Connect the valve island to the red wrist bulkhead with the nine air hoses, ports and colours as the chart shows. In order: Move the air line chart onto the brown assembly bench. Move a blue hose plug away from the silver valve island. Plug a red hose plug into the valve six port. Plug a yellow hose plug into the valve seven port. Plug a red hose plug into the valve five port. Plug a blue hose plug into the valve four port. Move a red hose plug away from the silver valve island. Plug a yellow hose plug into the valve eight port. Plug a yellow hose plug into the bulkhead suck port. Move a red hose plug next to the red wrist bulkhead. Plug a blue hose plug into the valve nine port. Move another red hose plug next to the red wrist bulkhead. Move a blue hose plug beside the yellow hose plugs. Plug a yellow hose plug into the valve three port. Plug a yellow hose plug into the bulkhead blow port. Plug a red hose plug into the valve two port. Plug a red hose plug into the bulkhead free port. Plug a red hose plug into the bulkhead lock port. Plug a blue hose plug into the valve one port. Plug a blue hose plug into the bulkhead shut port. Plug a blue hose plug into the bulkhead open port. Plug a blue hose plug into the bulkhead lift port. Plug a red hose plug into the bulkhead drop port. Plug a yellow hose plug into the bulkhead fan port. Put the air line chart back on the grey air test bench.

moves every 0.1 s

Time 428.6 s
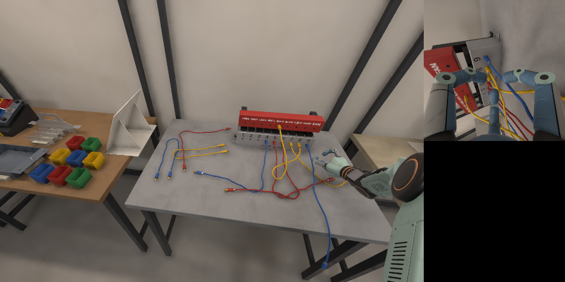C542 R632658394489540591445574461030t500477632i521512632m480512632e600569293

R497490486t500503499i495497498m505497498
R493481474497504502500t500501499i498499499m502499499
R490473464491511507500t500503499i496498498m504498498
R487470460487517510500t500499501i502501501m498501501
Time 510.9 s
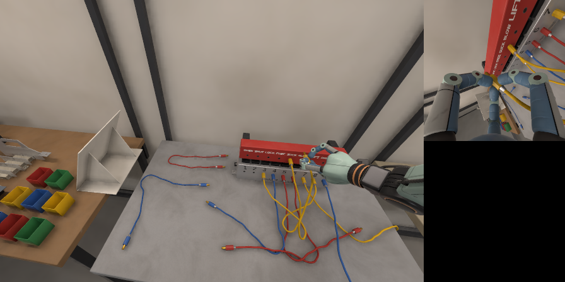C542 R581612350471550582460571442012t500488630i514507632m488507631e562517251

R539533512493514506500
R529539513494512506500
R512541515497508504500m509499496
R498539516499503501500t500499500
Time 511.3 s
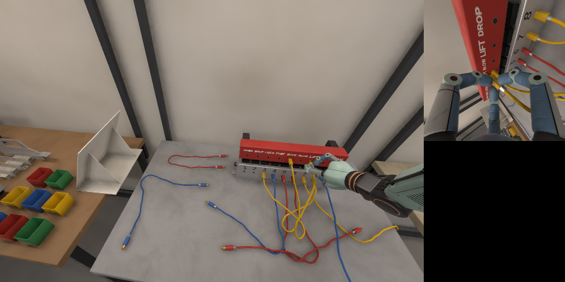C542 R592627354478553582447564444012t500488631i514507632m487507631e572524264

R492530513500500499500i488498491
R492520508
R495510503500500499500i487497490
R498503501500500499500t500501500i486496490m511499495
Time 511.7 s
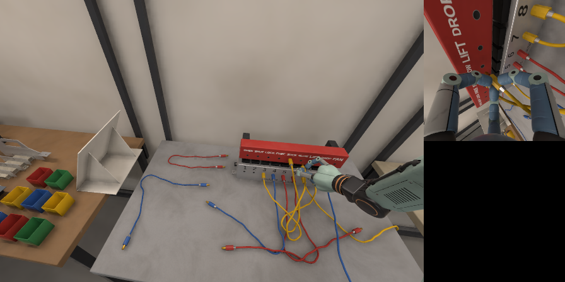C542 R589636358478553582448565444012t500487631i514507632m487507631e575529271

R500500500t500502499i486496489
hold
Ri486497490
Rt500501500
